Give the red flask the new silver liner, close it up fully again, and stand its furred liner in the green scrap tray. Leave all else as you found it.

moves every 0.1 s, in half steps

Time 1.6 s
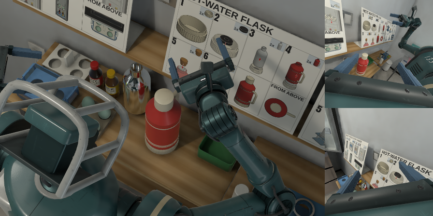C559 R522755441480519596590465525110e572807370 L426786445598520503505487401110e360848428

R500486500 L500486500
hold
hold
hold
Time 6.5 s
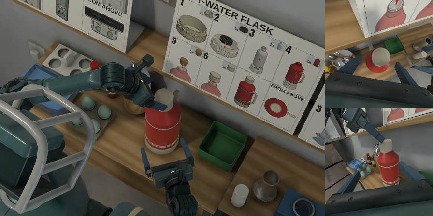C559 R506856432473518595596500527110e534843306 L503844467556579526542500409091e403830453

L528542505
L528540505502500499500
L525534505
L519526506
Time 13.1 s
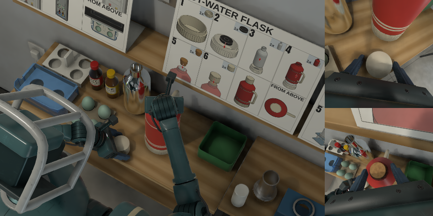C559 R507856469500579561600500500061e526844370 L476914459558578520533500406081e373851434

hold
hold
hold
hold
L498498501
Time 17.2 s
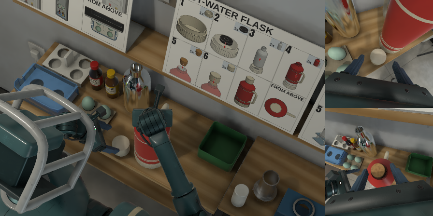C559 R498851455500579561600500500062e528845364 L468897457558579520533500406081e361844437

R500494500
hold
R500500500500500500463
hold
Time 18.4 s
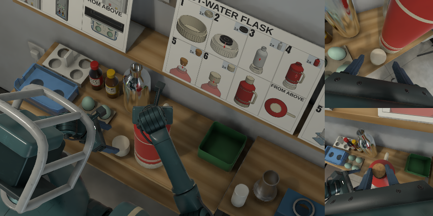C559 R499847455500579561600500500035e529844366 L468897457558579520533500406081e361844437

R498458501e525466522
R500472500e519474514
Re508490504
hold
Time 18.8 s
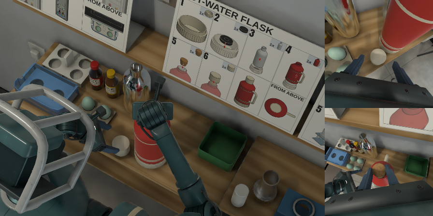C559 R499842455500579561600500500035e533839368 L468897457558579520533500406081e361844437

hold
R524500489500502500500 L502488496499508503497
R552502477 L505476494499518506500
R571510466500502500500 L510462493497526509500
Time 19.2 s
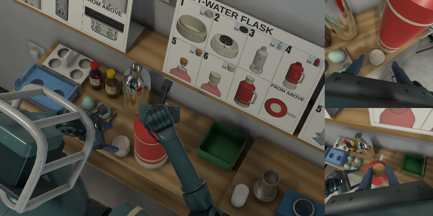C559 R503842453501579561600500499035e535839365 L468894456558580517528500404078e362843439

R573524465500502500500 L512456489497530514500
R568550468500504500500 L512448489497534514500
R560576471 L511448488497536514500
R548594475500504500500 L511448488499534516500
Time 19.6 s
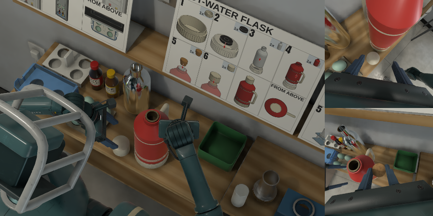C559 R519854446502579561600500497035e541840350 L471883454551586501501500400078e366836447

R540602477 L511448488500534514500
R534606479 L511448488500536514500
R533608480501504497500 L510448490502536513500
R531606481 L512448489503534515500
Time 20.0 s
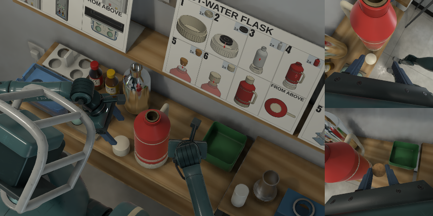C559 R526876442504579561600499494035e540844337 L473872451541591490476500403078e374830454

R529604482500504500500 L510450493505534514500
R532604483 L513450494505534514500
R528598484500502500500 L513452494505534514500
R523580484 L517454496507534514500
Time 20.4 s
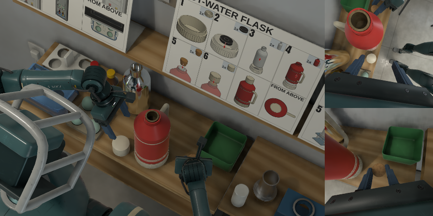C559 R531895439504579561600500493035e537847331 L475863450530594485456500410078e384823459

R517556489500502500500 L519458496508534512500
R508530494 L521460498508536512500
L522464500508536512500
L527468504510534510500
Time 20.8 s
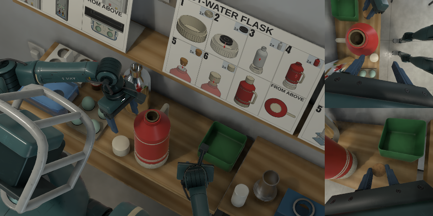C559 R533903438505579561600500492035e535848330 L480854449517597485432500426078e395816461

L532474505510534510500
L536480507511534509500
L540486509511534509500
L545490516513534508500
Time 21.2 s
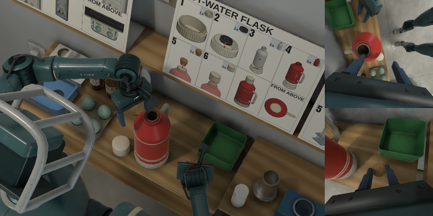C559 R533902438505579561600500492035e535848330 L486850451508599489418500443078e408810461

L548496518513534508500
L550498517513534505500
L546500514512530504500
L537498511511524502500
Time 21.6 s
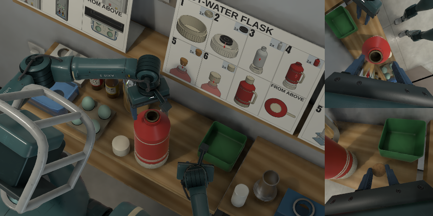C559 R533902438505579561600500492035e535848330 L497850454501600498406500466078e421804457

L524500507508516502500
L512500504503508501500
hold
hold
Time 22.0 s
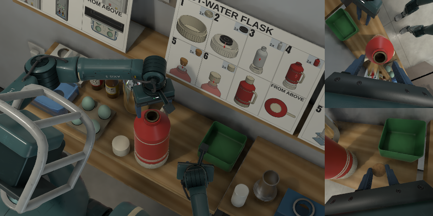C559 R533902438505579561600500492035e535848330 L500850455500600500404500471078e425803455

hold
R502516506 L499518498502500499490
R501532512 L497536495
R500538510 L497542495
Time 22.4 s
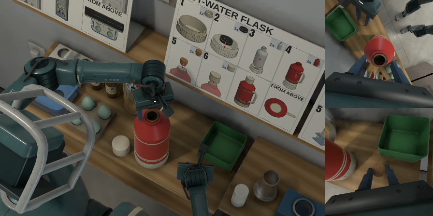C559 R533907440505579561600500492035e534849332 L499854455501600500404501471068e424805455

R499532503 L499532496
R499520498 L501518497
hold
hold
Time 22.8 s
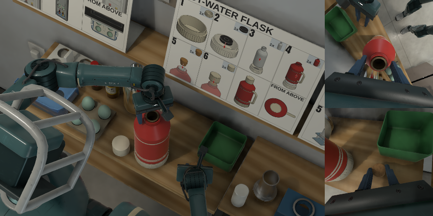C559 R534909440505579561600500492035e533850333 L499858454501600500404501471068e424807455

R499504498498500501522 L500500500501500502470
L500500500
L500500500500500500500
hold
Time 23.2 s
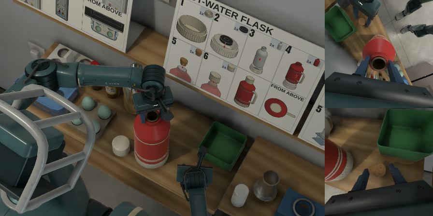C559 R533910440505579561600500492057e533850333 L499858454500600501404500471049e424807455

hold
hold
L500502500
L500518500
R500498500 L501534502500492500500
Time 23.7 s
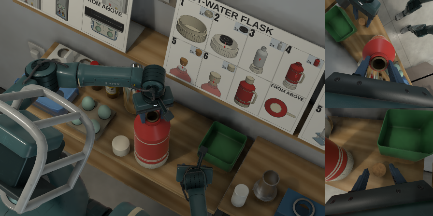C559 R533910439505579561600500492057e533850333 L499858454500600501404500471049e424807455

R499488491 L501536502499456498500
R500476483 L499536503499414498500
R501466473500500500500 L498536501499388498500
R500460468 L498536501499386498500
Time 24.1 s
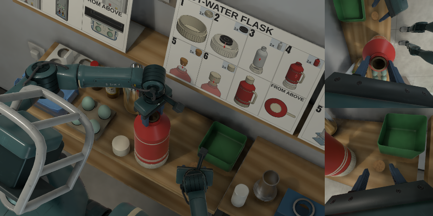C559 R533904435505579561600500492057e535849329 L499858454500600501437500422049e425808454

R499464474 L498536501501386497500e494538492
R499474484 L498536501502386499500
R500488493 L498536501500386500500
L498536501500386500500
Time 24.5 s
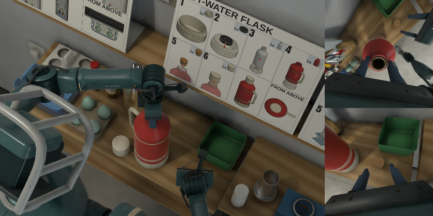C559 R532899431505579561600499492057e537846324 L499858454500600500502500400049e425812453

L498536501500386500500
L498536501500388500500
L499536498500388500500
L499536498500388500500e499538484
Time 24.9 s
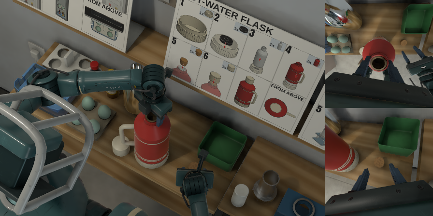C559 R532899431505579561600500492057e537846324 L499857454501600501579500439049e425814452

L499536498500386500500e499540481
L499536498500386500500e498538482
L499536498499386498500e499536484
L499536498499388498500e496526491
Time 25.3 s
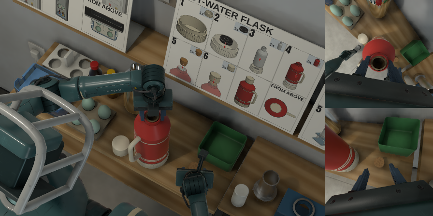C559 R532899431505579561600500492057e537846324 L499857454500600501599500515049e426819449

L499536498499386498500e495520493
L500536500499388498500
L502534499499388498500
L502532499499392498515
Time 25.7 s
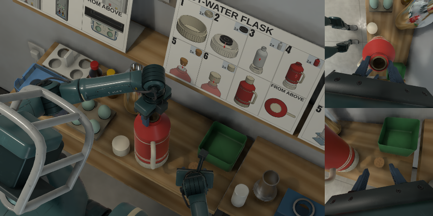C559 R532899431505579561600500492057e537846324 L499857454500600501559499581049e427821447

L502516499499430498500
L500498500
L499496498
L499496498
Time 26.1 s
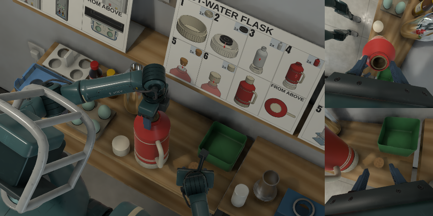C559 R533899431505579561600500492057e537846324 L499857454500600500541500591064e427822447

hold
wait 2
L500500500
R500502500
hold
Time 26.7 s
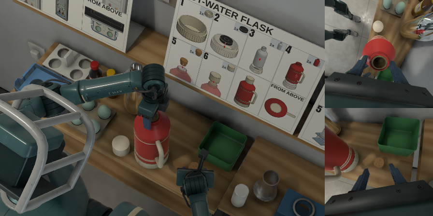C559 R533899431505579561600500492057e537846324 L499857454500600500541500591064e427822447

hold
R500502500
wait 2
L500500500500546500500
R500500500 L500500500500592500500e491470523
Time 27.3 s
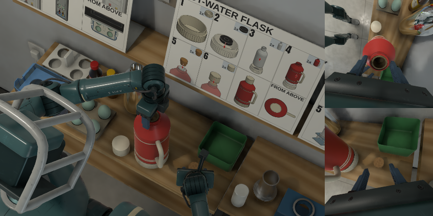C559 R533899431505579561600500492057e537846324 L499857454500600500559499581064e427821447

L501500502500614500500
L498500501498616501500
L500502500498618501500
L500500500500618500500
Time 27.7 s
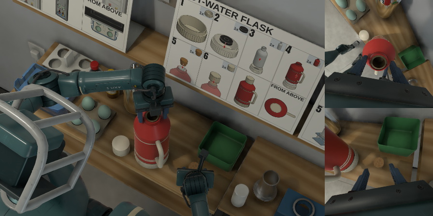C559 R533899431505579561600500492057e537846324 L499857454500600500599500511064e425815451

L498500501500616500500
L500500500500616500500
L500500500498618501500
L500500500498618501500
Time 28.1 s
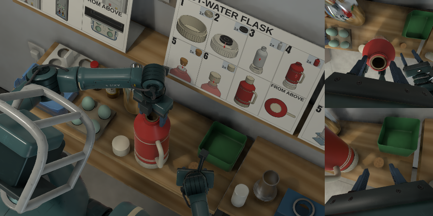C559 R533899431505579561600500492057e537846324 L499857454500600500575500433064e425811453

L501500502500618500500e501490504
L500500500500616500500
L500500500500618500500
L498500501500616500500
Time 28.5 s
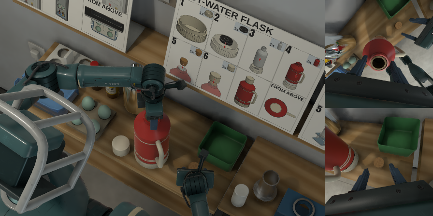C559 R533899431505579561600500492057e537846324 L499857454500600501501501400064e424808454

L500500500498618501500
L500500500499618503500
L502500499500616500500
L500502500500618500500
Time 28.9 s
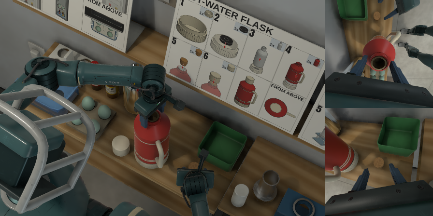C559 R533899431505579561600500492057e537846324 L499857454500600501426501433064e424805455

L498500501498616501500
L500498500498618501500
L500500500498618501500e500498500
L500500500500608500500
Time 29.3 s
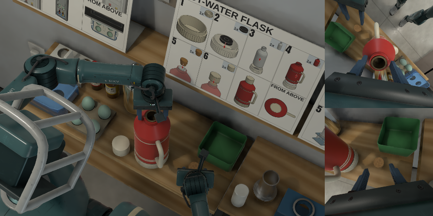C559 R533899431505579561600500492057e537846324 L499857454500600500400500510064e424803456

L500500500500570500500
L500500500500528500500
hold
L500500500500500500474
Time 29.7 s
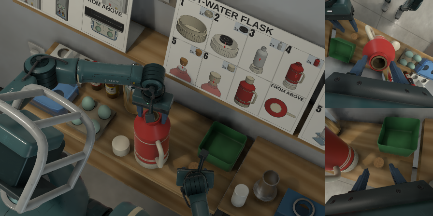C559 R533899431505579561600500492057e537846324 L499857454500600500405500531064e424803456

hold
hold
hold
hold
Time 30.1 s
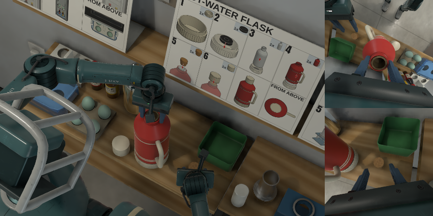C559 R533899431505579561600500492057e537846324 L499857454500600500405500531050e424803456

hold
L500502500
L500510500
L500518500500492500500
L500520500500452500500
L500520500500410500500
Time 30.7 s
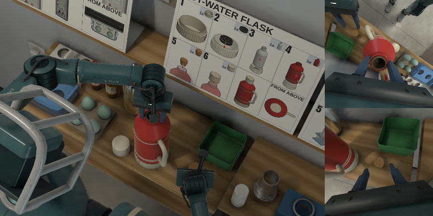C559 R533899431505579561600500492057e537846324 L499857454500600500400500510050e424803456

L500520500500386500500
L500520500502382499500
L500520500502382499500
L500520500502382499500
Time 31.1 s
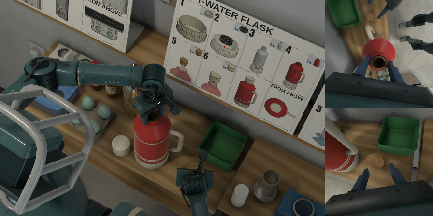C559 R533899431505579561600500492057e537846324 L499857454500600501425500434050e424805455

L500520500502380499500
L500520500502380499500
L501518502502382499500e500526493
L501518502502384499500e499530491
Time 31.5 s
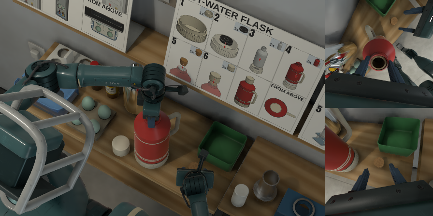C559 R533899431505579561600500492057e537846324 L499857454500600500501500400050e425807454

L500518500502384499500
L500518500502382499500
L500518500500382500500
L500518500500382500500
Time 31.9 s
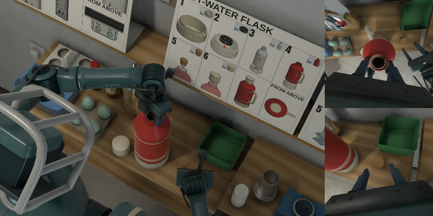C559 R533899431505579561600500492057e537846324 L499856454500600500574500432050e425811453

L500518500500382500500
L500518500500380500500
L500518500500380500500
L500518500502380499500e500532486
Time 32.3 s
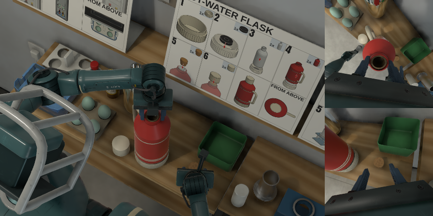C559 R533899431505579561600500492057e537846324 L499856454500600500599500511050e425814452

L500518500502382499500
L500516500502390499514
L500508500499428498500
L500500500499472498500e498498504
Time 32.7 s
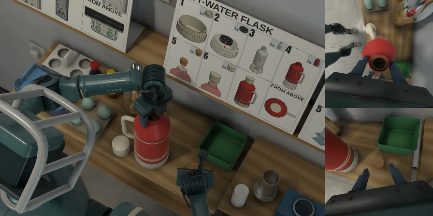C559 R533899431505579561600500492057e537846324 L499857454500600500575500567064e426818449

L501488502
hold
hold
hold
hold
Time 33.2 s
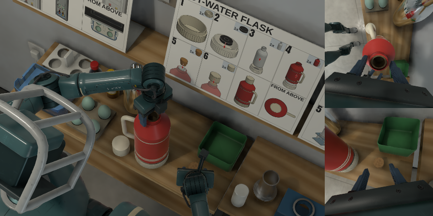C559 R533899431505579561600500492057e537846324 L499856454500600500574500567064e426817450

hold
L500500500500546500500
L500500500500592500500
L500500500500614500500
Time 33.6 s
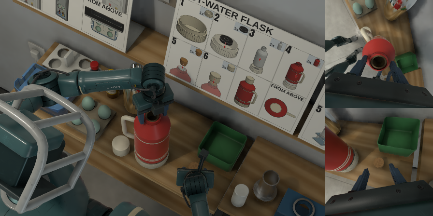C559 R533899431505579561600500492057e537846324 L499856454500600500595499532064e425815451

L498500501501618502500
L500500500499618503500
L500500500498618501500
L500500500498618501500
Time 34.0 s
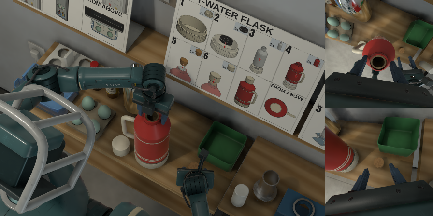C559 R533899431505579561600500492057e537846324 L499856454500600500587500450064e425811453

L500500500500618500500
L500500500500616500500e498492504
L500500500498614501500
L500500500498618501500
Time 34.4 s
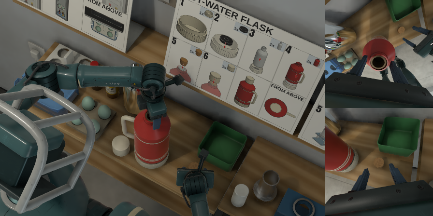C559 R533899431505579561600500492057e537846324 L499856454500600501522501402064e424808454

L501500502498618501500
L500500500500618500500
L500500500500616500500
L500500500498616501500
